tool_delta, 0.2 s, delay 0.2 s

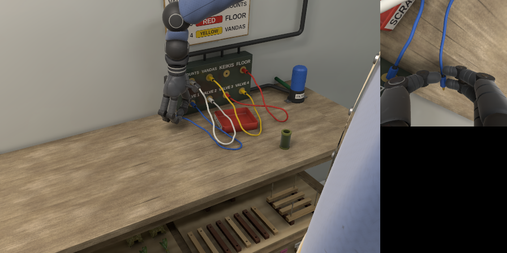R -63 613 1073, -5 100 3, -55 0 -84, 4, tips 0 -16 158, 15 6 160, -15 15 161. Camera 650, -1 52 86, 100 3 0

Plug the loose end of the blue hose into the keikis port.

R508494406501500505496t500512494i500491495m500488494
